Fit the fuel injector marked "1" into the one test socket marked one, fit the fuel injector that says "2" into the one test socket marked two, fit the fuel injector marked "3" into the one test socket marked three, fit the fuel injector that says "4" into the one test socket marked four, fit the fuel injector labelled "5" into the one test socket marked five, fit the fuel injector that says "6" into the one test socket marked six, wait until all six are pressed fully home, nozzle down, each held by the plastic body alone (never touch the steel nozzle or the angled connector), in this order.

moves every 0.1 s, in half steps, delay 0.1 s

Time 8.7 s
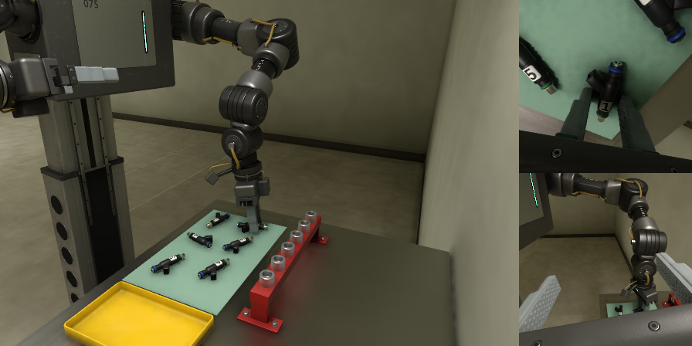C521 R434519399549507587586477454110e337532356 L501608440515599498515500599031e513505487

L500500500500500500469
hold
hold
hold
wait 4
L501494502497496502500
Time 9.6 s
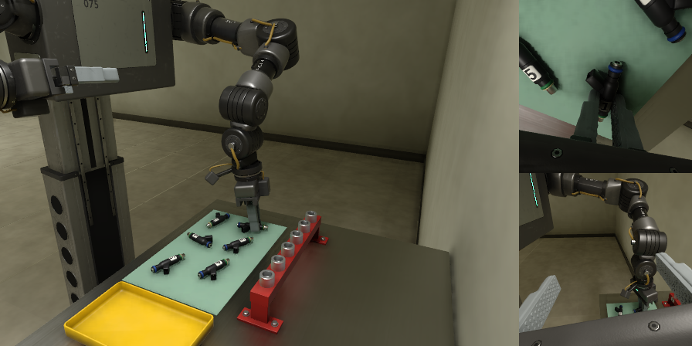C521 R434519399549507587586477454110e337532356 L501608440515599498515500599015e513505487

L501486502492490506500
L503478501486484512500
L502474499482480517500
L504470499480478521500
L506470498478476522500
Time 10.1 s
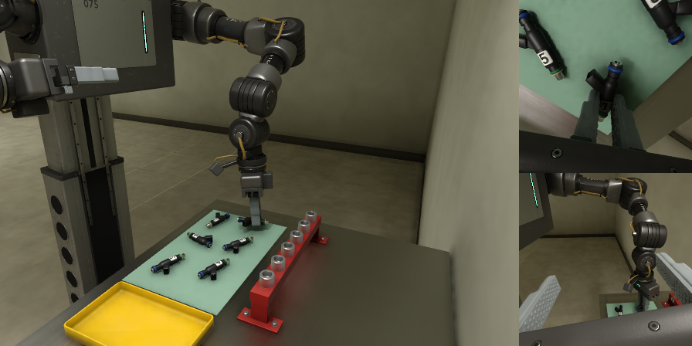C521 R434519399549507587586477454110e337532356 L502604440508599489503511599015e518504493

L508470497476474521500
L508470494476474521500
L511470495476474521500
L513472494477474523500
L514474495477474523500
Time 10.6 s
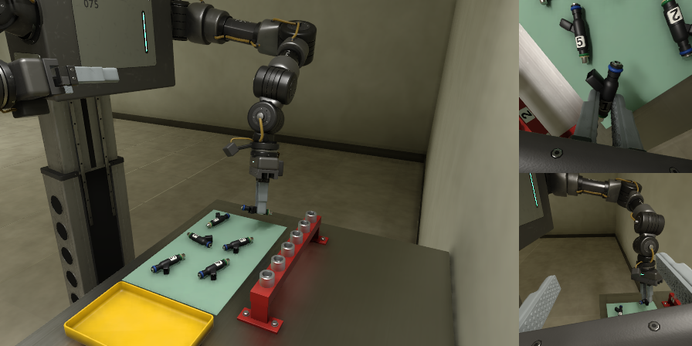C521 R434519399549507587586477454110e337532356 L503597439496596472481527594015e526504510

L514474493476474521500
L516474492476474521500
L517474493476474521500
L519474492476474521500
L519476492476474521500
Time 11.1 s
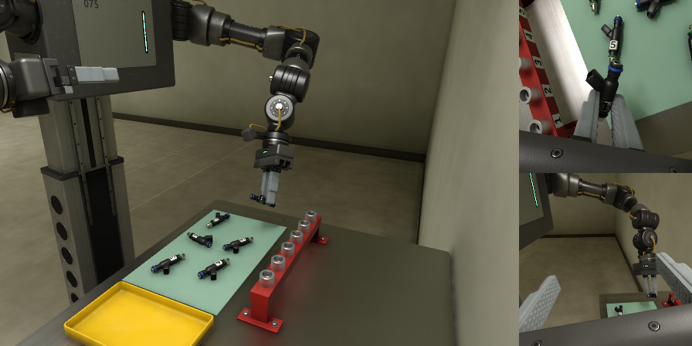C521 R434519399549507587586477454110e337532356 L507590437487586451455539580015e530509527

L519478489477474523500
L520480491477474523500
L522480490476474521500
L522480490476474521500
L523480487476474521500
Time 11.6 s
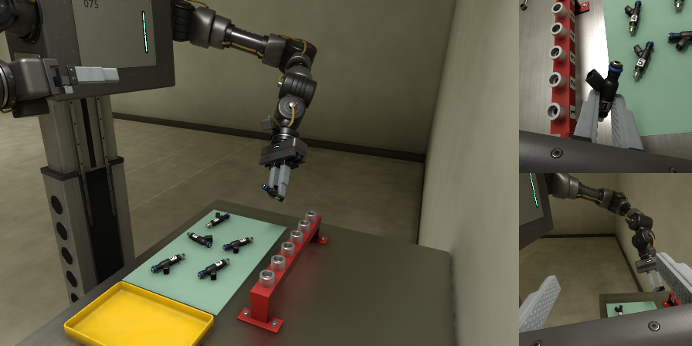C521 R434519399549507587586477454110e337532356 L513584434486570430429542556015e530516541

L524482489476474521500
L524484489476474521500
L524484489476472521500
L524484486476472521500
L525486488476474521500
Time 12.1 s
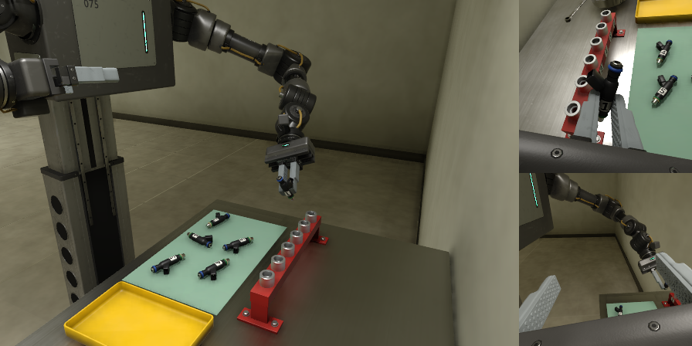C521 R434519399549507587586477454110e337532356 L519580431493552415412536530015e527525550

L525488488476474521500
L527490487476474521500
L527492487476474521500
L527494487476474521500
L527498487477472520500
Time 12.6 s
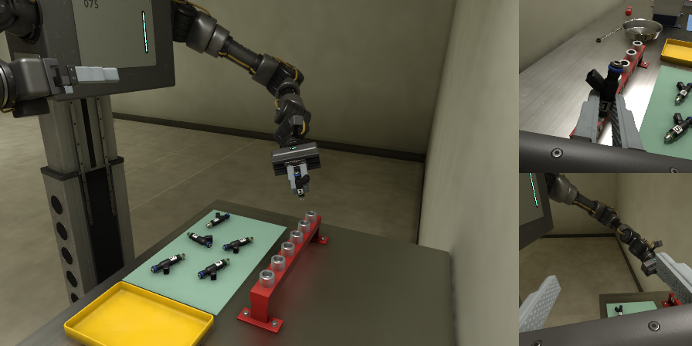C521 R434519399549507587586477454110e337532356 L526578428505533406402522503015e522535554

L527502487477472520500
L521506488477474520500e472544490
L516510492478478517500
L509512496485482513500
L504510499490488509500
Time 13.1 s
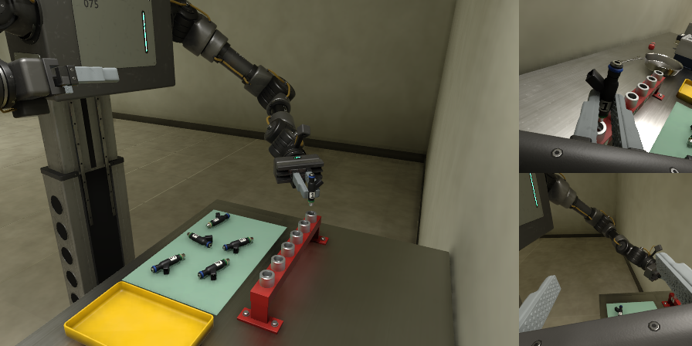C521 R434519399549507587586477454110e337531356 L531579425521518404402504480015e515546552

hold
L500502500498498501500
L500500500
hold
hold
L500508500498500501500
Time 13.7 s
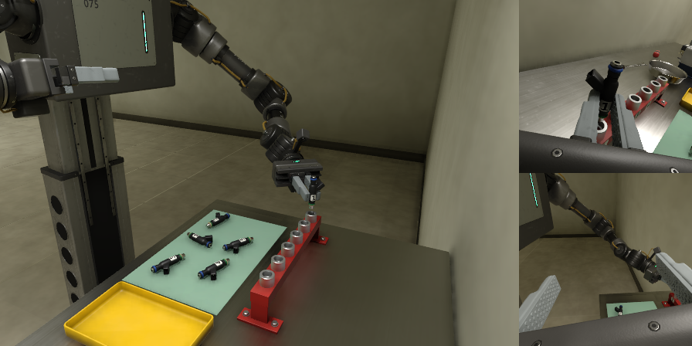C521 R434519399549507587586477454110e337531356 L531580425524515404403500475015e513550552

L502518499
L502524499
L502522499
L500522500
L501524502
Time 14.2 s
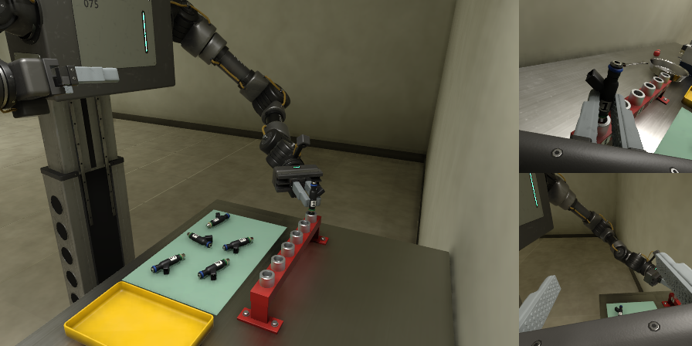C521 R434519399549507587586477454110e337532356 L532584425524515404403499476015e511552551

L500528500503500501500
L500532500506500501500
L500534500
L500538500508500502500
L500538500
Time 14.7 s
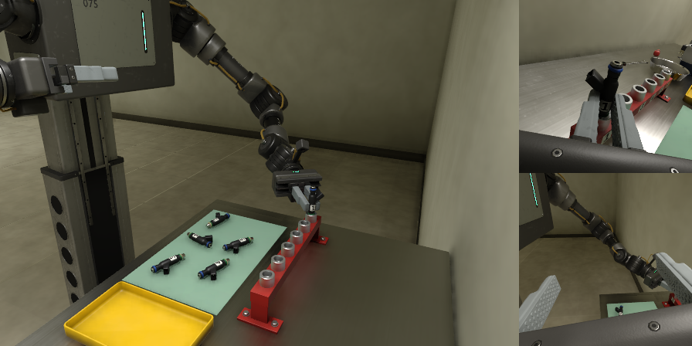C521 R433518400549507587586476454110e337531356 L532586425524513404403500475015e510553549

hold
hold
hold
L500520500504500502500
L500510500500500500500
L500502500
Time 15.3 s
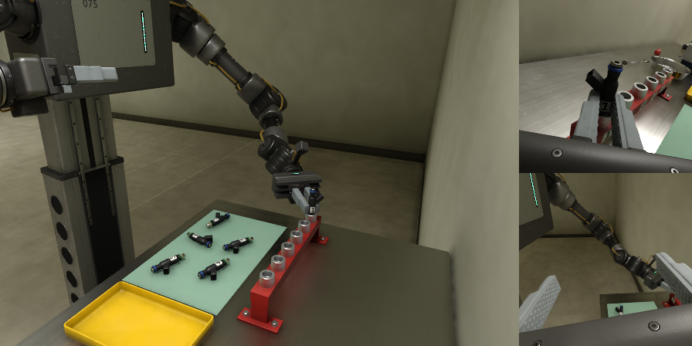C521 R433519400549507587586477454110e337532356 L532587425525513404403500475015e509554549

L500498500
hold
L500500500500500500517
hold
hold
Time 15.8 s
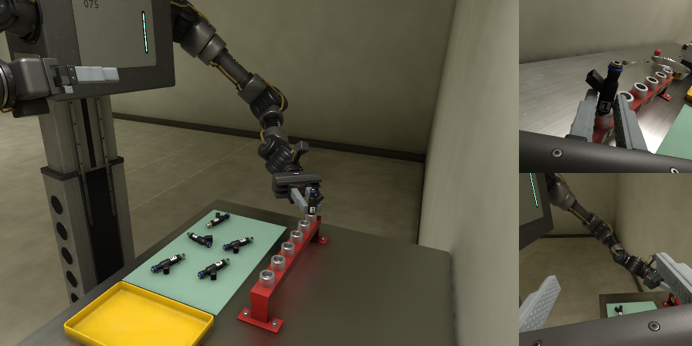C521 R434519399549507587586477454110e337532356 L532587425525513404403500475027e509554550

hold
hold
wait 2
L496498515
L491496533
L481494544504504499500
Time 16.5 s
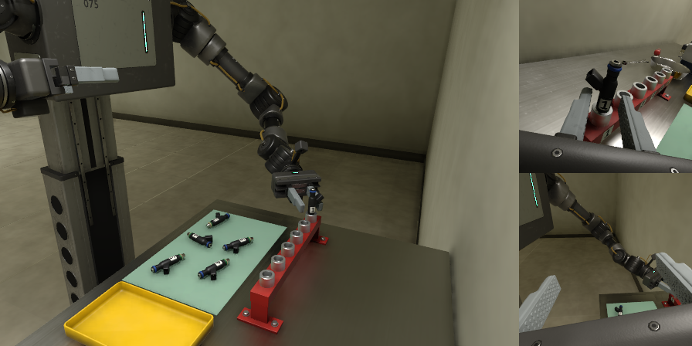C521 R434519399549507587586477454110e337531356 L531587427525513404403500475032e509554550

L470494545509510499500
L456494539512518497500
L445498532517524496500
L437498525521528495500
L435498522523530494500
